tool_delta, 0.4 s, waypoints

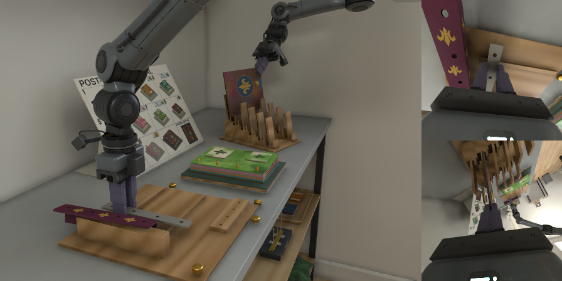R 174 171 1418, -42 63 -65, 72 -21 -67, 3. L -179 358 709, 0 100 0, 41 0 91, 23. Base. Camera 1220, 0 29 96, 100 1 0

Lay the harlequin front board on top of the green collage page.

R407500421500500500497 L476599473500500500491 B500500500
